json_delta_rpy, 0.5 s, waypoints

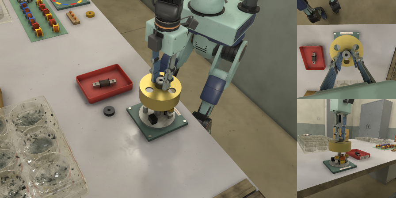R 509 111 171, 0 0 -100, 15 99 0, 32. Base. Camera 1084 451 755, -59 -39 -71, -59 80 5

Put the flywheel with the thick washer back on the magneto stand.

{"arm": {"position": {"x": 1.4, "y": -0.5, "z": -9.7}, "rotation": {"roll": 0.0, "pitch": -0.1, "yaw": 0.0}, "grip": 0.15}, "base": {"forward": 0.0, "left": -0.1, "turn_left": 0.0}}
